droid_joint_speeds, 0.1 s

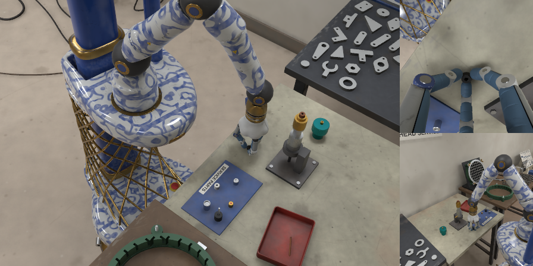R joints -26 32 9 123 -11 26 15, 371 215 17, -1 0 -100, 87 49 -1, 15, tips 0 -15 146, 14 7 147, -13 7 147. Torso joints 499. Base. Camera 983 -476 1213, -49 39 -78, 60 80 2

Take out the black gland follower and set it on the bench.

[0.02, -0.15, 0.02, 0.01, 0.07, 0.13, 0.03, 0.86, 0.000, -0.018, 0.000, 0.019, 0.014, 0.001, -0.027, 0.014, 0.001, 0.001, 0.000, 0.000, 0.00]
